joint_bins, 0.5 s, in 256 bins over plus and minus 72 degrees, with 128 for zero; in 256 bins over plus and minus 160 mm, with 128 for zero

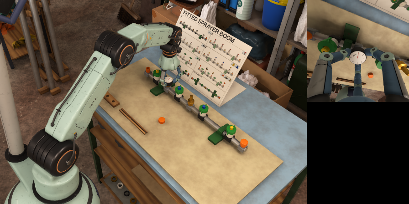R joints -14 43 66 -2 64 116, 597 147 90, 0 0 -100, -20 -98 0, 36, tips 0 -27 146, 23 13 146, -22 13 146. Torso joints 280. Base. Camera -195 -682 1104, 46 54 -71, 76 -65 0

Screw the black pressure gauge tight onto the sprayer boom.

128 128 129 128 127 186 38 128 128 128 127 130 127 126 126 128 128 128 128 128
